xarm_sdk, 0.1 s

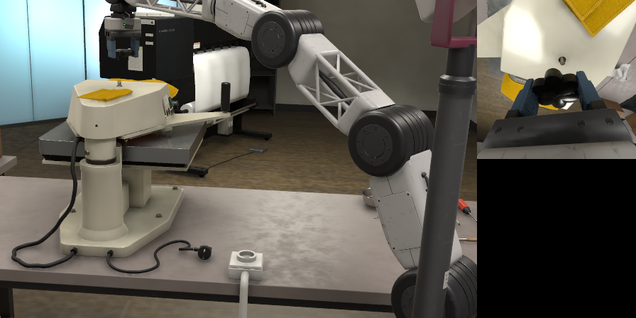R 1066 119 519, 0 0 -100, 17 99 0, 60. Camera -573 1097 731, 72 -64 -27, -66 -75 3
arm.set_servo_cartesian([1065.6, 118.9, 519.3, -180.0, 0.0, 170.4])
arm.set_gripper_position(542)

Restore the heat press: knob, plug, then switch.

arm.set_servo_cartesian([1071.1, 125.6, 518.3, -180.0, -0.1, 170.5])
arm.set_gripper_position(471)
